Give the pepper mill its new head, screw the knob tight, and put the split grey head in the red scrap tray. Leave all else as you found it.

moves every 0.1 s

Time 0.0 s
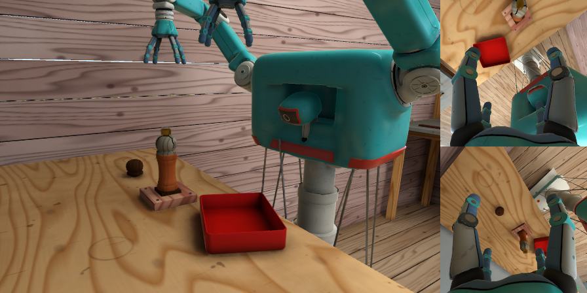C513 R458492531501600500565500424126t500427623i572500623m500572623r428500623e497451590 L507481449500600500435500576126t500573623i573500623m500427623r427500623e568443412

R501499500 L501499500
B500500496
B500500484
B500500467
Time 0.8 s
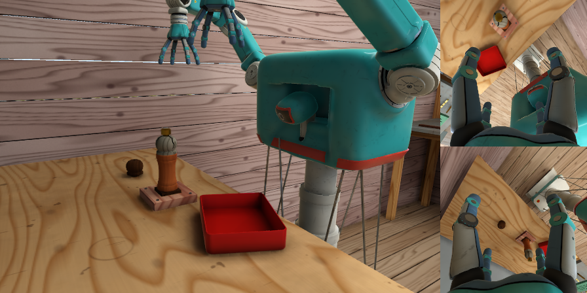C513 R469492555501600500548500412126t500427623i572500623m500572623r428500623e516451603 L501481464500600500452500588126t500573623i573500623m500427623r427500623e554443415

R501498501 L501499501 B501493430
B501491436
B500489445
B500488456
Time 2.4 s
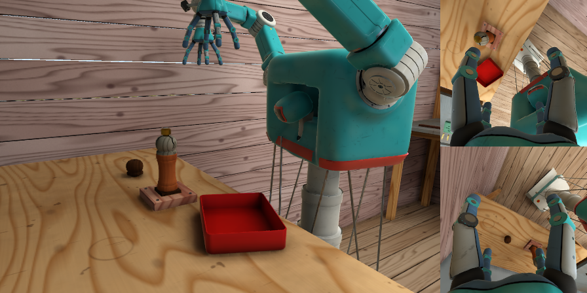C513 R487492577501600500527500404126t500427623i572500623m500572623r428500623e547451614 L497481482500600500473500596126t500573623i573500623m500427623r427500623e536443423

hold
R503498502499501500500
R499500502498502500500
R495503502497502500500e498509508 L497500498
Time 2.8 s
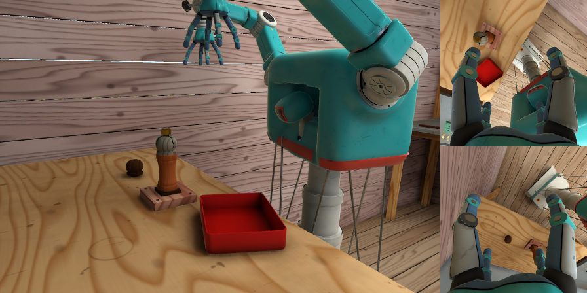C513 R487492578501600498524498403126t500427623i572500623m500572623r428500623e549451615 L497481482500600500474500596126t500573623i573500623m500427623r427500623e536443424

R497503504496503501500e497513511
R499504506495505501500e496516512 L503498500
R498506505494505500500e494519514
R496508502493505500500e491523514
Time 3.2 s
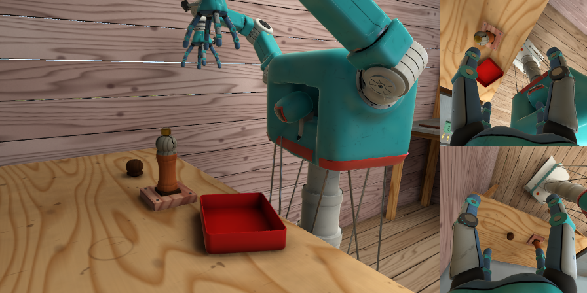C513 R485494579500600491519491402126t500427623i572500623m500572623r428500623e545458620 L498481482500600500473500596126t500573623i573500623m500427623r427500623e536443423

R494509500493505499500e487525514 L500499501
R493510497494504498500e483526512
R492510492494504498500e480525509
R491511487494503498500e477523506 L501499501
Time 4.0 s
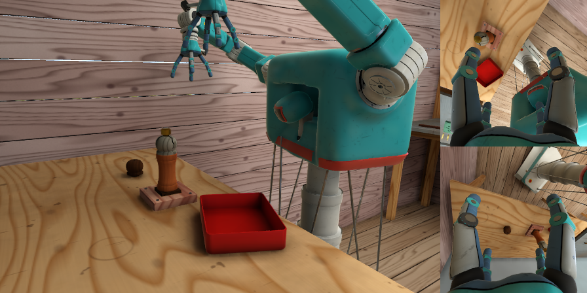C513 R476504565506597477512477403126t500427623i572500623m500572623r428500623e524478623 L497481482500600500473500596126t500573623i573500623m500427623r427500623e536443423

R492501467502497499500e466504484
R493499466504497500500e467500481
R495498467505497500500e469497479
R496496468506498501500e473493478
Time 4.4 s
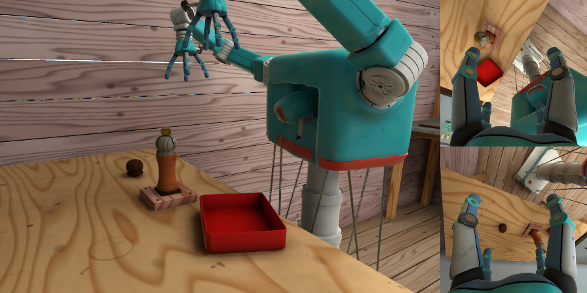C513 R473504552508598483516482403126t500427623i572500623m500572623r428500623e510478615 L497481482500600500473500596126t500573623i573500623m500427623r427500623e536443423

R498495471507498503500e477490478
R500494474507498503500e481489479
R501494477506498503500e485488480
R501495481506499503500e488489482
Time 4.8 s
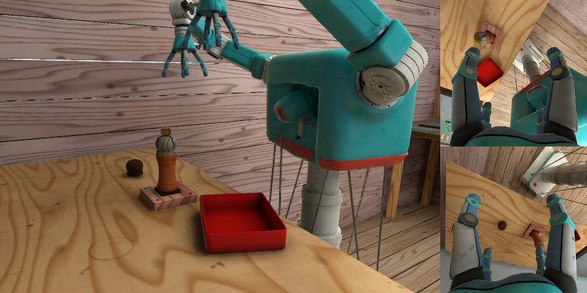C513 R473502540503600495519494402126t500427623i572500623m500572623r428500623e501473605 L497481482500600500473500596126t500573623i573500623m500427623r427500623e536443423

R502495485505499503500e492490486
R502495489503499502500e495492490
R501497494502500502500
R501498498501500501500
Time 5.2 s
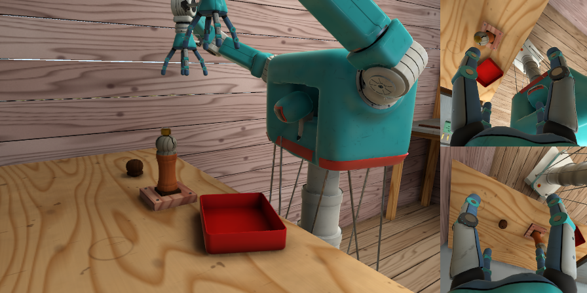C513 R473501536500600500520500402126t500427623i572500623m500572623r428500623e499470600 L497481482500600500473500596126t500573623i573500623m500427623r427500623e536443423

hold
hold
hold
hold
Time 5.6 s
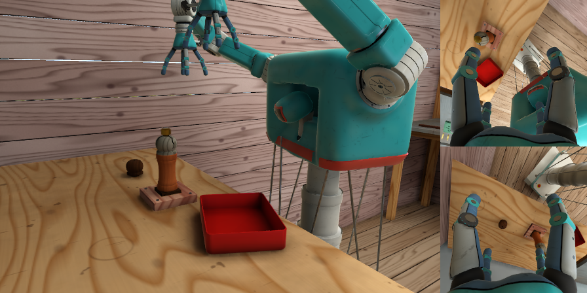C513 R473501536500600500520500402126t500427623i572500623m500572623r428500623e499470600 L497481482500600500473500596126t500573623i573500623m500427623r427500623e536443423

R501498500
hold
R502498500
hold
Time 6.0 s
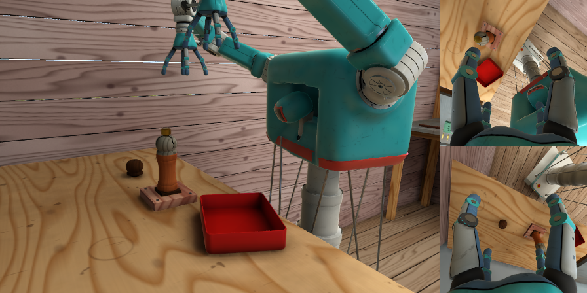C513 R473501535500600500520500402126t500427623i572500623m500572623r428500623e499470600 L497481482500600500473500596126t500573623i573500623m500427623r427500623e536443423

R501498501
hold
R500499497t500505500i495500500m500495500r505500500 L502499496t500495500i495500500m500505500r505500500
R500501490e498493493 L504500489
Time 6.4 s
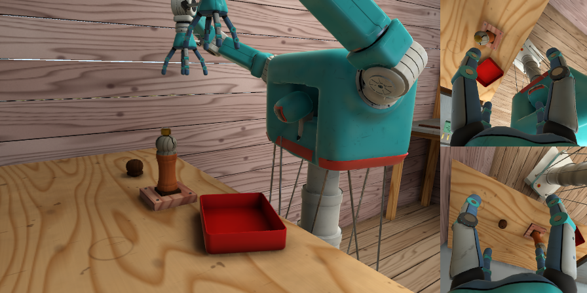C513 R473501535500600500520500402126t500428623i571500623m500571623r429500623e498470599 L498481481500600500473500596126t500572623i572500623m500428623r428500623e536443422

R499503479t500508500i493500500m500493500r507500500e495488486 L506502477t500492501i493500501m500507501r507500501
R498504467t500509502i486500503m500486503r514500503e490487477 L509503464t500491502i486500503m500514503r514500503
R497505459t500501500i498500500m500498500r502500500e484491468 L512504455t500499500i498500500m500502500r502500500
R496507454t500506499i497500499m500497499r503500499 L513505450t500493499i492500499m500508499r508500499
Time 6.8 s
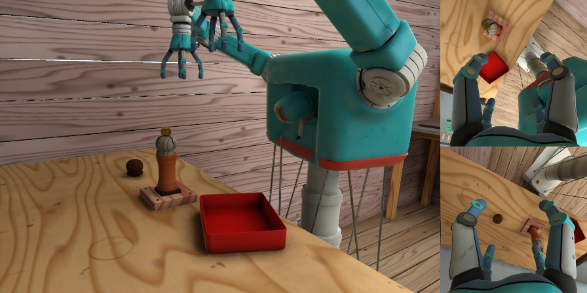C513 R472503520500600500520500402111t500437624i561500625m500561625r439500625e494465590 L502483464500600500473499596111t500563624i561500625m500439625r439500625e539442407

R496508452t500507499i494500498m500494498r506500498 L513506449t500494499i494500498m500506498r506500498
R497507451t500509499i492500499m500492499r508500499 L514506449t500492499i492500499m500508499r508500499
R497507451t500508500i490500500m500490500r510500500 L514505448t500493499i490500499m500510499r510500499
R497507452t500507500i490500500m500490500r510500500 L514505448t500493500i491500500m500509500r509500500e525508457
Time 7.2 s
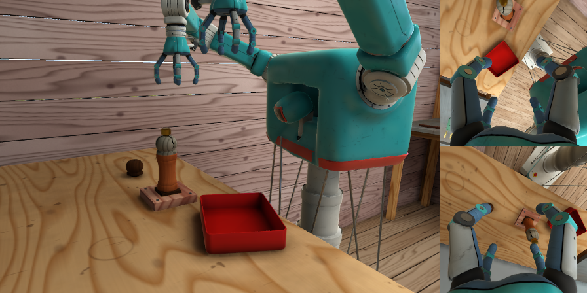C513 R471507498500600500520500402093t500447623i553500623m500553623r447500623e487465570 L509487442500600501473499596092t500554623i552500623m500448623r448500623e548445385

R497507452t500506500i489500500m500489500r511500500 L514505449t500493500i489500500m500510500r511500500e528509460
R496507452t500506500i490500500m500490500r510500500 L514505450t500493500i495500500m500505500r505500500e528512462
R496508452t500506500i488500500m500488500r512500500 L513505450t500493500i495500500m500505500r505500500e528514465
R497509452t500507500i495500500m500495500r505500500 L512505452t500499500i492500499m500508499r508500499e528514470
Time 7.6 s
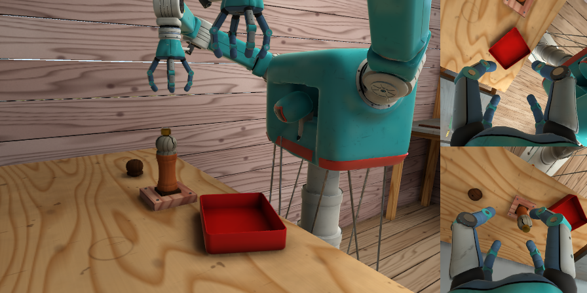C513 R470511476500600500520500402073t500454623i541500624m500541624r459500624e485466549 L515489419500600501473499596077t500546623i544500623m500456623r456500623e561450369

R497511454500501500500t500507500i490500500m500490500r510500500 L510504462t500488499i475500495m500525495r525500495e524512477
R497514457500502500500t500511500i495500500m500495500r505500500 L508502474t500497500i499500500m500501500r501500500e517508485
R497516466500503501500t500512500i488500500m500488500r512500500 L505500486i506500501m500495501r494500501
R499517480499503501500t500512500i494500500m500494500r506500500 L502500495t500503500
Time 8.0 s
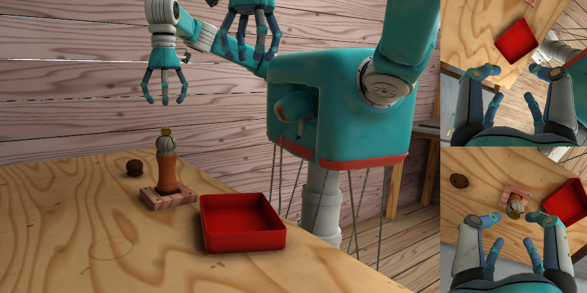C513 R469518459500600501517501401052t500466623i532500624m500532624r468500624e487470530 L518491409500600500473500596067t500542623i539500623m500461623r461500623e569454362

R500514491499503500500t500506500i494500500m500494500r506500500
R500508498t500503499i496500499m500496499r504500499 Lm500497500
R501503500500501500500t500507498i487500496m500487496r513500496
Rt500501500i499500500m500498500r501500500
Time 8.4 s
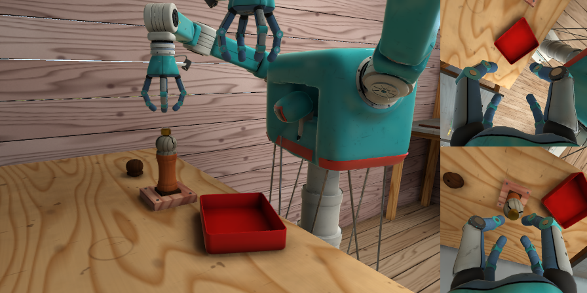C513 R469522458500600500514500401037t500473622i524500622m500524622r476500622e487473528 L518491409500600500473500596072t500543623i543500623m500457623r457500623e569454361

R501499501t500504499i494500498m500494498r506500498
Rt500498501i505500502m500505502r495500502
Rm500504501
Ri504500501r496500501
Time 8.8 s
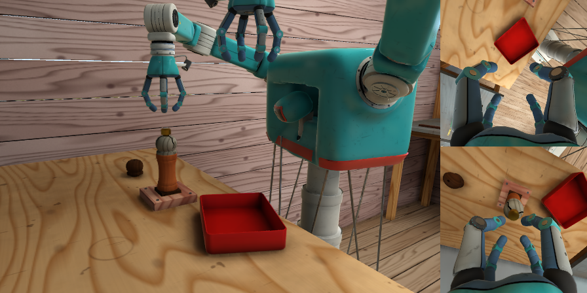C513 R468522458500600500514500401040t500473623i526500623m500526623r474500623e487473528 L518491409500600500473500596072t500543623i543500623m500457623r457500623e569454362

hold
hold
hold
hold
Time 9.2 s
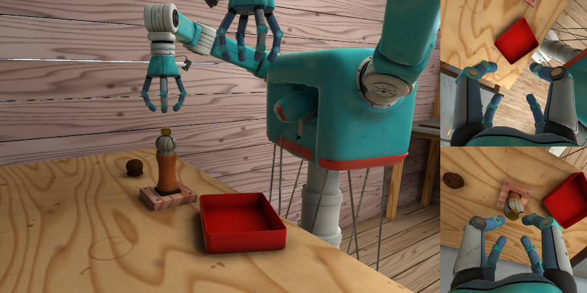C513 R468522458500600500514500401041t500472623i527500623m500527623r473500623e487473528 L518491409500600500473500596072t500543623i543500623m500457623r457500623e569454362

L502497500
hold
hold
hold
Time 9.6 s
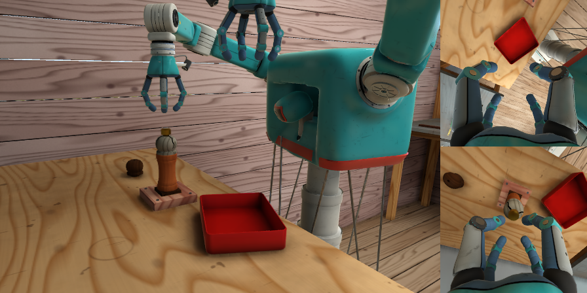C513 R468522458500600500514500401041t500472623i527500623m500527623r473500623e487473528 L518491409500600500473500596072t500543623i543500623m500457623r457500623e569454362

R500504500
R500511500500500501500
R501520500 L501499501
R500526500
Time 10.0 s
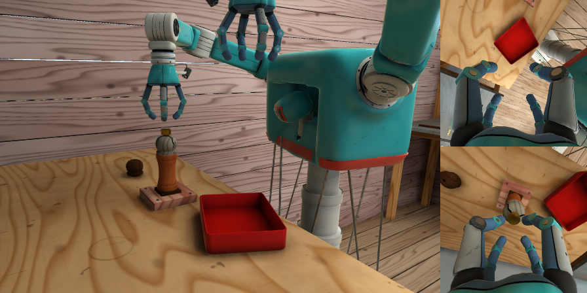C513 R468529458499600500514500401041t500472623i527500623m500527623r473500623e486475528 L518491409500600500473500596072t500543623i543500623m500457623r457500623e569454362

R500525500
R501519500
R501511500
R501504500
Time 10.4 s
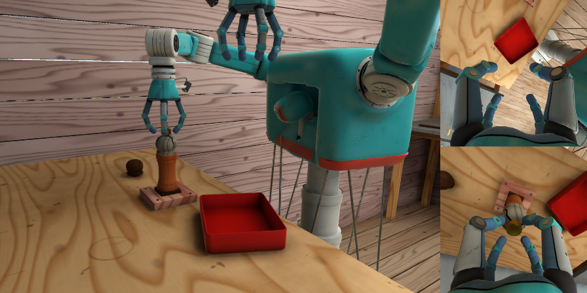C513 R468537458500600500514500401041t500472623i527500623m500527623r473500623e485480528 L518491409500600500473500596072t500543623i543500623m500457623r457500623e569454362

R501501501
hold
hold
hold
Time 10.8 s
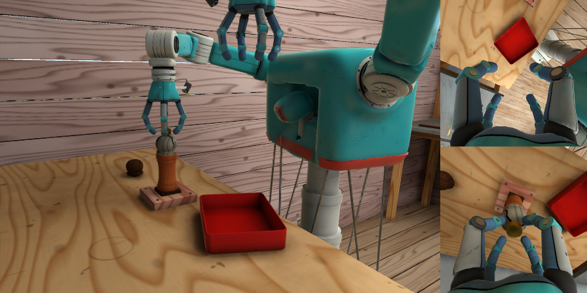C513 R468537458500600500514500401041t500472623i527500623m500527623r473500623e484480529 L518491409500600500473500596072t500543623i543500623m500457623r457500623e569454362

hold
R501501500t500505500i495500500m500495500r505500500
R501503500499501500500
Rt500505500m500495500
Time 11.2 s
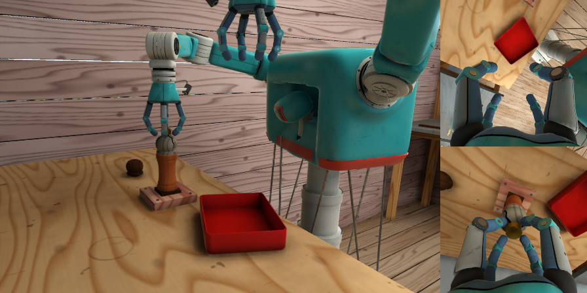C513 R468538458500600500513500401034t500476623i524500623m500524623r476500623e484481529 L518491409500600500473500596072t500543623i543500623m500457623r457500623e569454362

Rt500505500i495500500m500495500r505500500
Rt500505500i495500500m500495500r505500500
Rt500505500i495500500m500495500r505500500
R501499501500498500500t500505500i500500499m500495500r505500500
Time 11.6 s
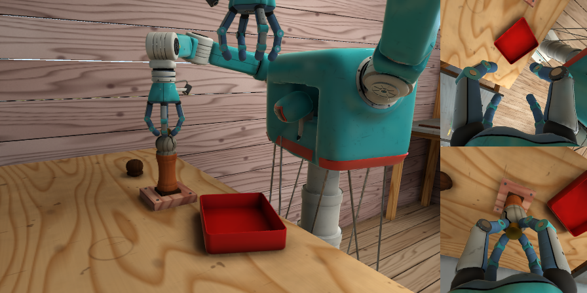C513 R468538458500600499514499401024t500481623i520500624m500519623r481500623e484481529 L518491409500600500473500596072t500543623i543500623m500457623r457500623e569454362

R501499500500497500500t500499500i501500500m500495500r505500500
Rm500499500r505500500
R501499500500499500500t500499499r505500500
Rt500508497i492500497m500491496r508500496
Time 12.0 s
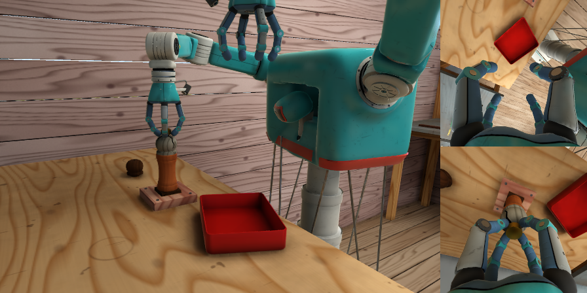C513 R468538458500600499516499401024t500480623i522500623m500518624r484500624e484481529 L518491409500600500473500596072t500543623i543500623m500457623r457500623e569454362

Rt500519491i476500487m500475485r523500485
R501499500500498500500t500524486i468500479m500467477r530500477
R501498500500489500500t500522487i469500480m500469478r529500479
R501498500500476500500r527500481
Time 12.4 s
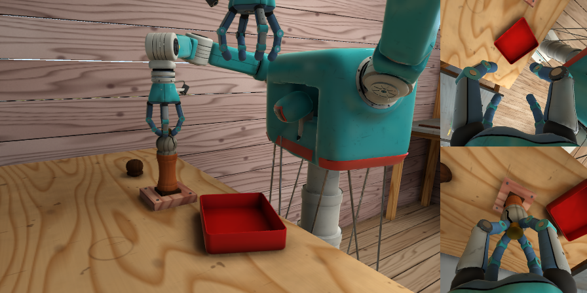C513 R468539458500600500528499404018t500483623i520500623m500515623r488500621e484481529 L518491409500600500473500596072t500543623i543500623m500457623r457500623e569454362

R501498500500462500500t500523486i467500478m500468477r528500480
R501498500500451501500t500525483i464500474m500465473r531500476
R501498501500446501500t500528480i461500469m500463468r533500471
R501498501500445501500t500523485i467500477m500468476r528500479
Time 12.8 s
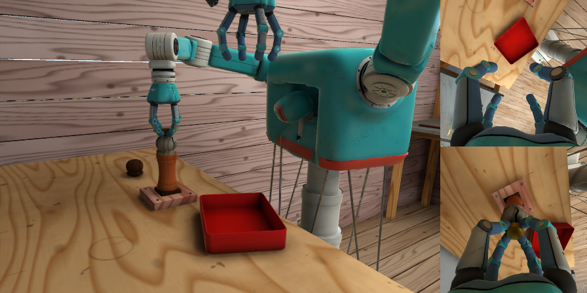C513 R468538458500600500585500448017t500484622i520500622m500515622r488500621e484483529 L518491409500600500473500596072t500543623i543500623m500457623r457500623e569454362

R501498501500445501500t500521487i469500480m500470479r525500482
R501498501500445501500
R501498500500445501500
R500498500500445501500
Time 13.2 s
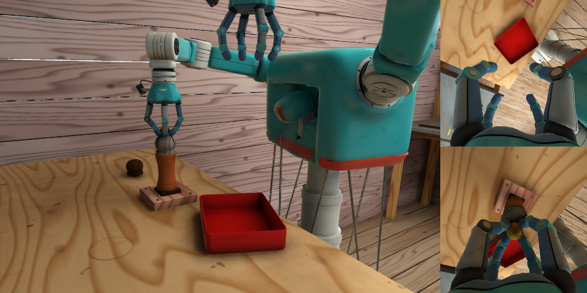C513 R468538458500600500596500528018t500484622i521500623m500515622r488500621e483485529 L518491409500600500473500596072t500543623i543500623m500457623r457500623e569454362

R500498500500445500500
R501499500500445500500
R501499500500445501500
R500499501500445501500
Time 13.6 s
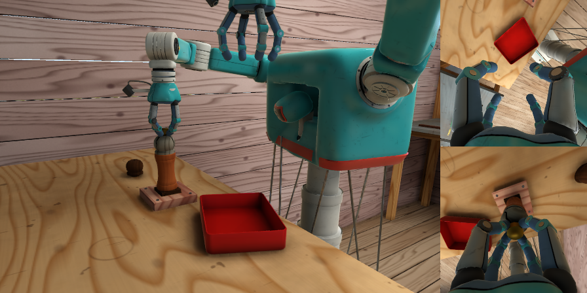C513 R468538458500600500544500590018t500483622i520500623m500515622r488500621e483486529 L518491409500600500473500596072t500543623i543500623m500457623r457500623e569454362

R500499500500445500500
R501499500499445500500m501470479r525500483
R501499500499445501500
R500498501500445501500
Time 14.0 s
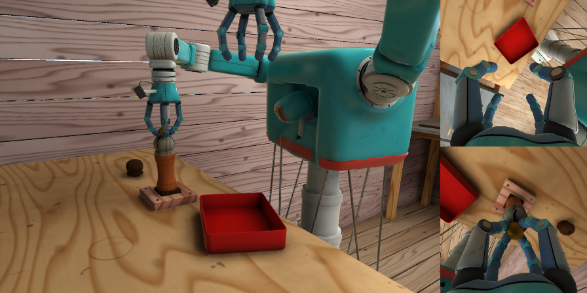C513 R468538458500600500473500596018t500483622i520500623m500515622r488500622e483488529 L518491409500600500473500596072t500543623i543500623m500457623r457500623e569454362

R500498500500445500500i468501479m501470479
R501499500500444500500m501470479r524501484
R501499500500444501500m501470479r524501484
R501498500500445501500i468501479m502470479r524501484
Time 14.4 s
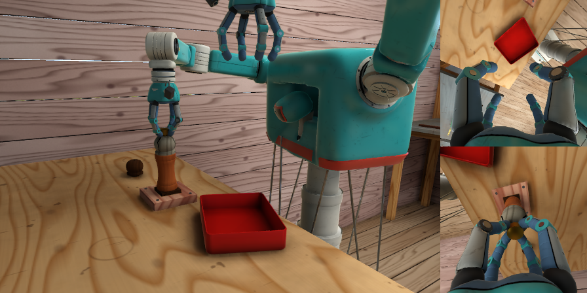C513 R468538458500600500406500534018t500484622i520500623m500515622r488500622e483489529 L518491409500600500473500596072t500543623i543500623m500457623r457500623e569454362

R501499500500445500500i468501479m502470479r524501484
R501499500500445500500i468501479m502470479r524501484
R501498500500445500500i468501479m502470479r524501484
R501498500500445500500i468501479m502470479r524501484
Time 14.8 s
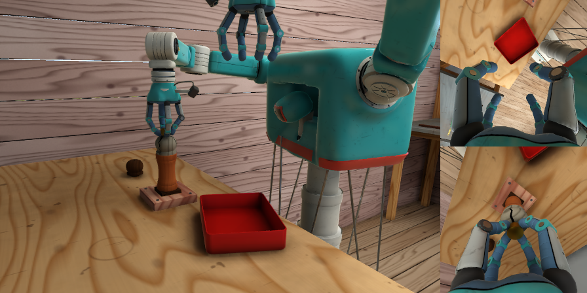C513 R468538458500600500411500454018t500483622i520500623m500515622r488500622e483490529 L518491409500600500473500596072t500543623i543500623m500457623r457500623e569454362

R501499500499445500500i468501479m502470479r524501484
R501498500499447501500t500517491i475501486m502476485r519501489
R501498500500457501500t500506497i491500496m501491496r507500497
R501498500500469500500t500499500i501500500m500501500r499500500
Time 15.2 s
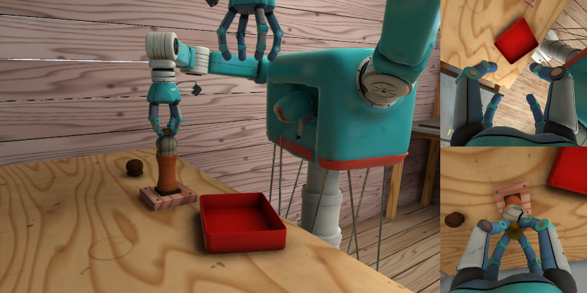C513 R468538458500600500458500409019t500483623i521500623m500516623r487500622e482490529 L518491409500600500473500596072t500543623i543500623m500457623r457500623e569454362

R501498500500483500500t500498500i502500500m500502500r498500500
Rt500497500i503500500m500503500r497500500
Rt500496500i504500500m500503500r497500500
Rt500494500i505500500m500507500r491500500
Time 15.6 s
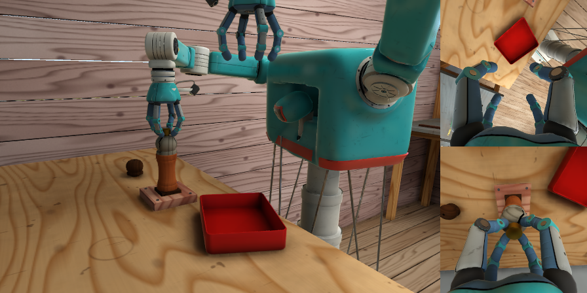C513 R468538458500600500472500404027t500479623i524500623m500519623r483500623e482490529 L518491409500600500473500596072t500543623i543500623m500457623r457500623e569454362

Rt500496500i502500500r491500500
R501499500500501500500i499500500r493500500
R501498500500519500500i499500500
R501498501500541500500
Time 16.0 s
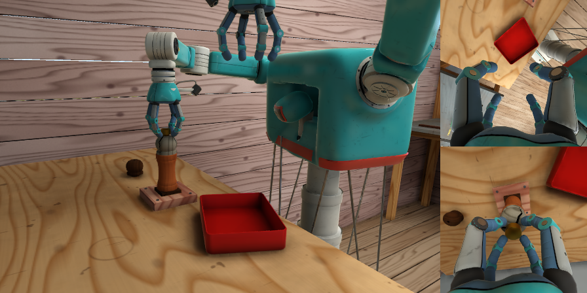C513 R468538458500600500453500412036t500475623i525500623m500525623r475500623e483490529 L518491409500600500473500596072t500543623i543500623m500457623r457500623e569454362

R501497501500552500500
R502497501500555500500
R502498500500555499500
R502498500500555499500
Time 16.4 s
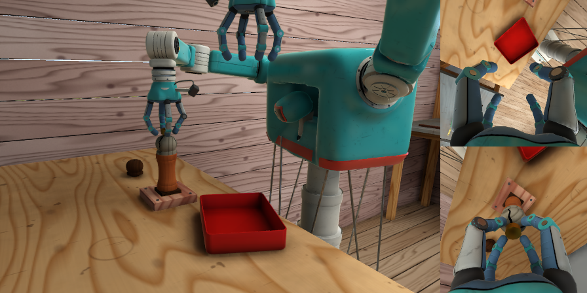C513 R469538458500600500403500475036t500475623i525500623m500525623r475500623e483489529 L518491409500600500473500596072t500543623i543500623m500457623r457500623e569454362

R501498501500555500500
R501498501500555500500
R501499500500555500500
R501499500500556500500
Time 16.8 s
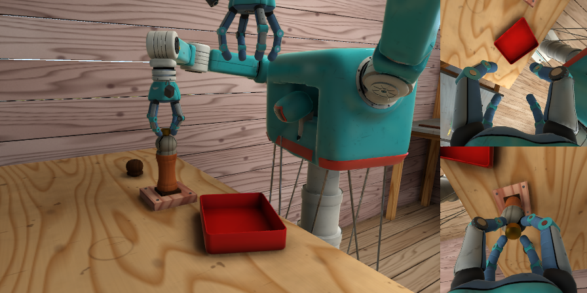C513 R469537458500600500411500546036t500475623i525500623m500525623r475500623e483488530 L518491409500600500473500596072t500543623i543500623m500457623r457500623e569454362

R501499500500555499500
R501498500500555499500
R501498500500555500500
R501498500500555500500
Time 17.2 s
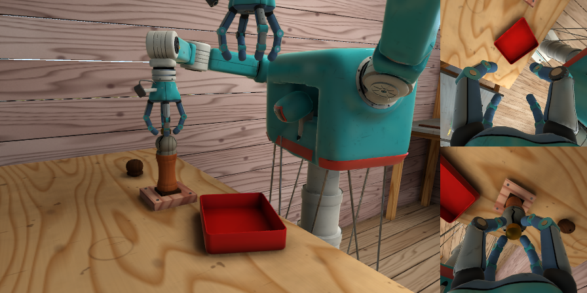C513 R469537458500600500485500599036t500475623i525500623m500525623r475500623e483487529 L518491409500600500473500596072t500543623i543500623m500457623r457500623e569454362

R501499501500555500500
R501499501500555500500
R501498500500555500500
R501498500500556500500
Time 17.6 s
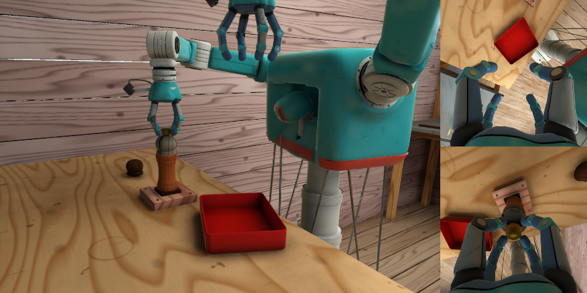C513 R469537458500600500554500584036t500475623i525500623m500525623r475500623e483485530 L518491409500600500473500596072t500543623i543500623m500457623r457500623e569454362

R501499500500556500500
R501499500500555499500
R500498501500555499500
R500498501500555500500
